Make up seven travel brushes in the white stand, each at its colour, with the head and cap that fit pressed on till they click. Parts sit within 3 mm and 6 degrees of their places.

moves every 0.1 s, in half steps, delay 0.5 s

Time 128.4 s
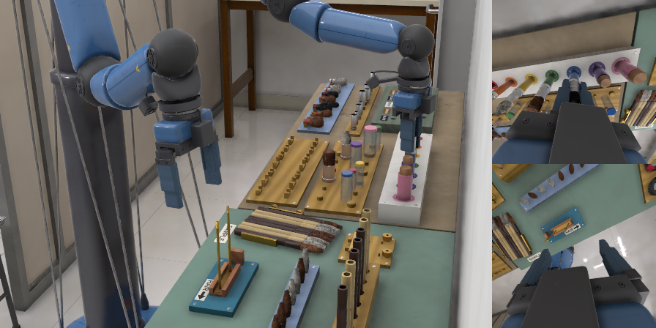C524 R478632520510599493446500416094e432602585 L587654623501600499442500418020e523582668

L500490500
L499484501
L499484501
hold
hold
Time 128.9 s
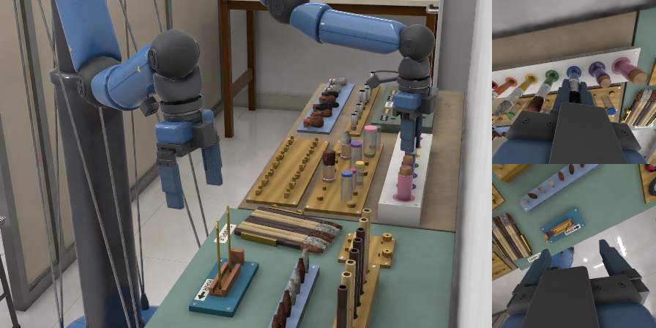C524 R479632520510599493445500416094e432602585 L587654623500600500442500419020e523582668

L500500500
hold
hold
hold
hold
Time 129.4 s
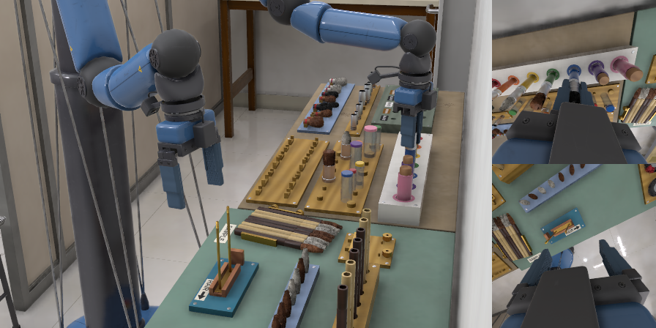C524 R479632520510599493445500416094e432602585 L587652623500600500442500419020e523583669

L499506501
L500514500500500500511
L500512500
hold
L500500500
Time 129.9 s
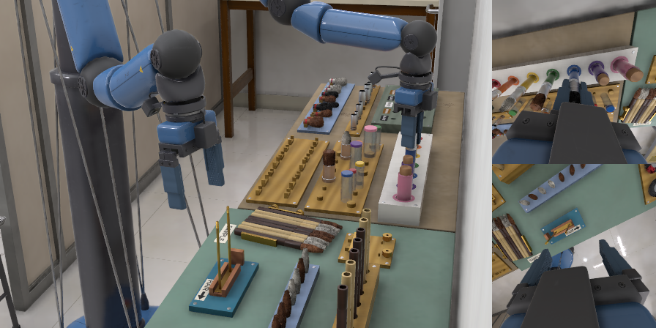C524 R479632520510599493446500416094e432602585 L587652623500600500442500419020e523583669

hold
hold
hold
hold
hold
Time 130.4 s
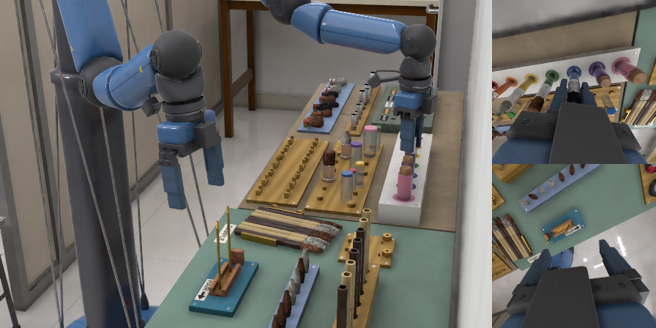C524 R479632520510599493446500416094e432602585 L587654623500600500442500419031e523582669

hold
hold
hold
hold
L487496509
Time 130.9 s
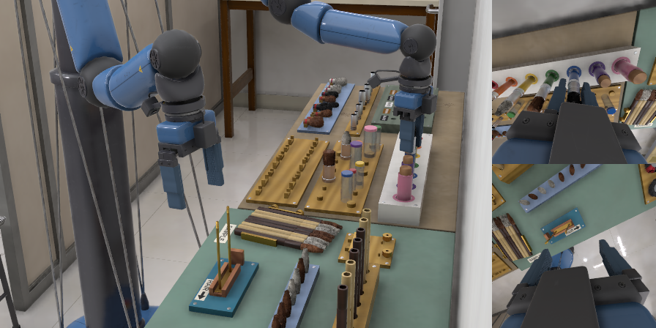C524 R479632520510599493446500416094e432602585 L587654623500600500442500419031e523582668

L473492521500500500505
L457492539
L444490558499496499500
L441496575497492497500
L446502583497490494500
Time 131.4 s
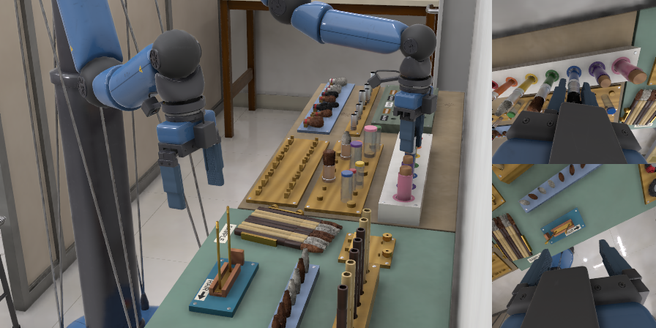C524 R479632520510599493445500416094e432602585 L587654623500600500442500419031e523582668

L450508588497490494500
L454510590497490497500
L456512588497490497500
L459512583499488496500
L466510570499490496500
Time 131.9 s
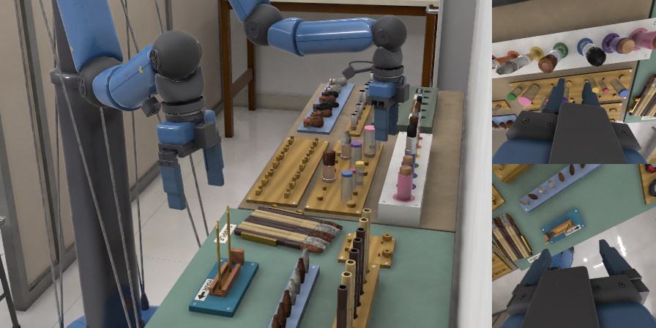C524 R479632520510599493446500416094e432602585 L574652637502600498445500416036e509597680

L473510557499494496500
L481512541500496497500
L487514528501496499500
L494512514500498500500
L498510504
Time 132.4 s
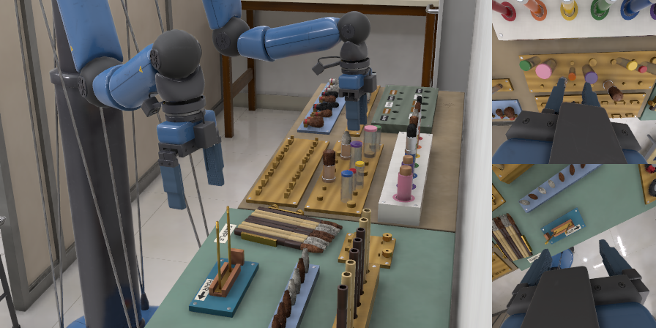C524 R479632520510599493446500416094e432602585 L562655661507600496454500411036e489608697

L500506500
hold
hold
L500512500
L500528500
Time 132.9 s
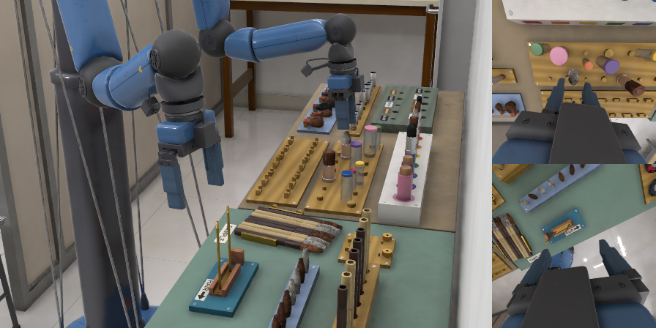C524 R479632520510599493445500416094e432602585 L558658669509600496457500410036e480610702

L500544500
L500552500
L500548500
L500540500
L500530500
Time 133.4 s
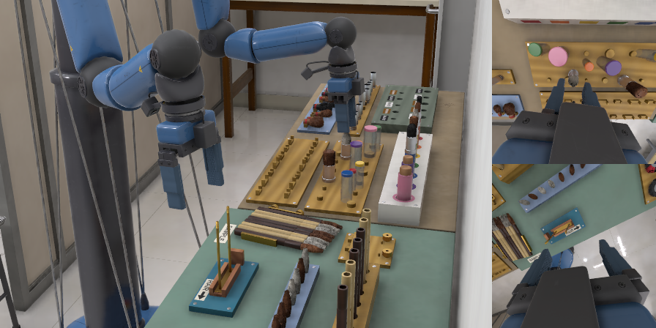C524 R479632520510599493446500416094e432602585 L558661669509600496457500410036e480610702

L500522500500500500464
L500512500
L500506500
L500502500
hold
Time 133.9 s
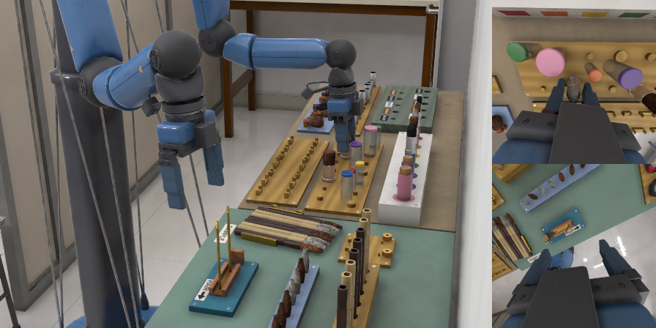C524 R479632520510599493446500416094e432602585 L558673669508600496457500410036e480610703

hold
hold
hold
L500484500
L501462499
L503432495
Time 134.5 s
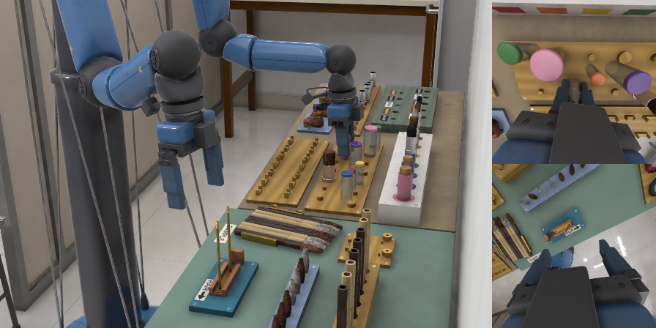C524 R479632520510599493445500416094e432602585 L558676669509600496457500410023e480610702

L503410489
L505398485
L508394479500500500500
L516400464
L524414446
L532436422
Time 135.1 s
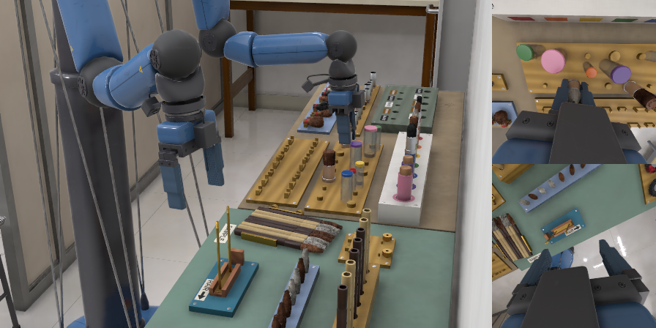C524 R479632520510599493446500416094e432602585 L559665668509600496457500410023e480610702

L539460409
L541480402
L542494400
L542500400
L542502400
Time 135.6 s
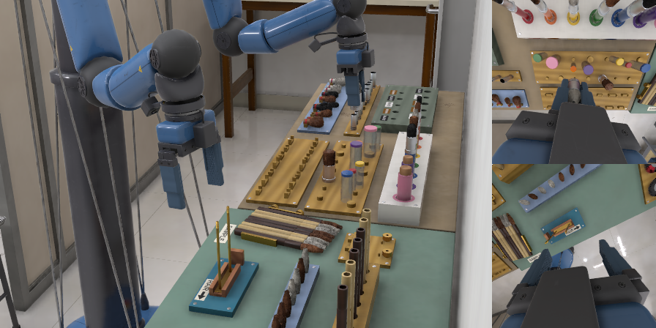C524 R479632520510599493445500416094e432602585 L563639658509599496457500410023e489608697

L542508400
L541516404
L532530422
L523544445
L514546468
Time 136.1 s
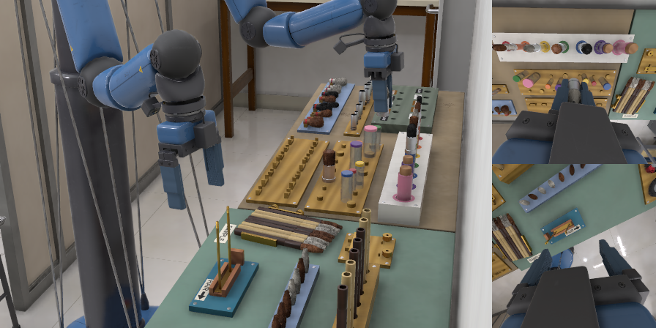C524 R479632520510599493445500416094e432602585 L574635630508600496457500410023e506599680

L506538486
L503526497
L500516500500500500500
hold
L500502500
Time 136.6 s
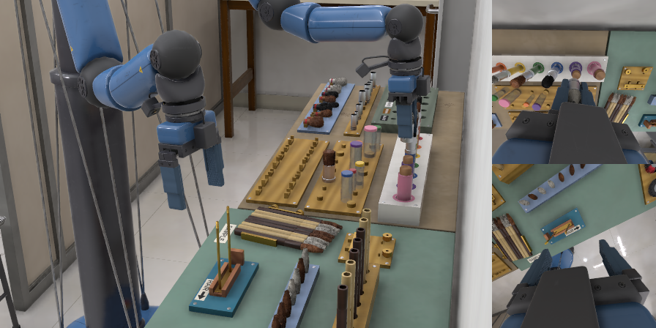C524 R479632519510599493445500416094e432602585 L583643609508600496457500410023e517585665

hold
hold
L499502501
L499508501
L499514501
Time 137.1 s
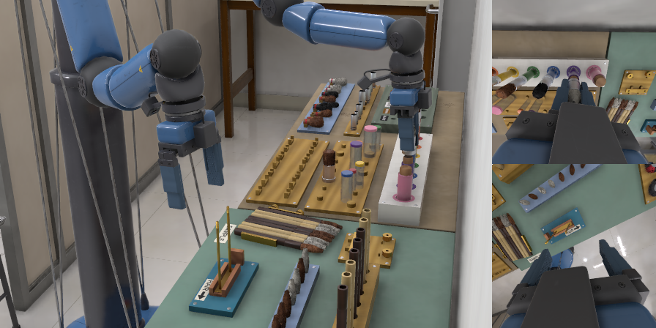C524 R479632520510599493446500416094e432602585 L584648608509600496457500410023e519582663

L500520500
L499526501
L497530503
L494540505
L495544507
L495550507
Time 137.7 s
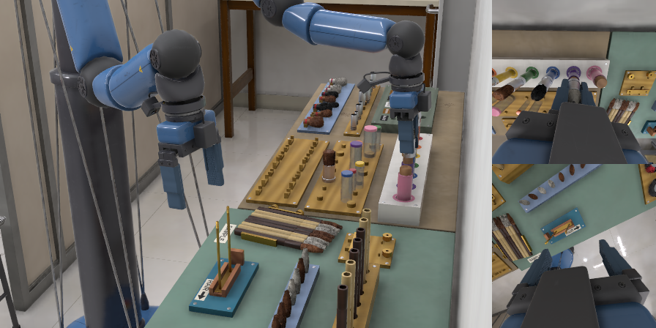C524 R479632520510599493446500416094e432602585 L584650608509600496457500410023e519582663

L494552508501500504500
L494548508
hold
hold
L497528505
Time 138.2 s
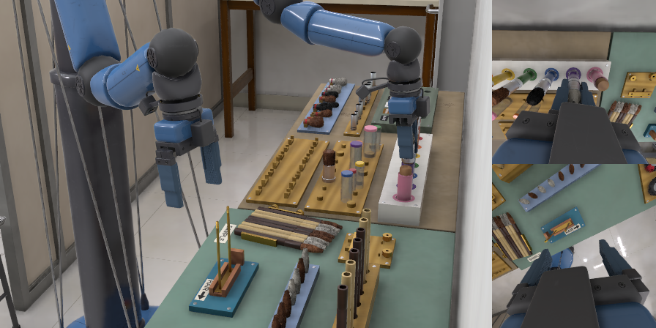C524 R478631520510599493446500416094e432602585 L583652608511599495457500410023e519581663

L498514504
L500502503
L499488501
L499484501
L499484501
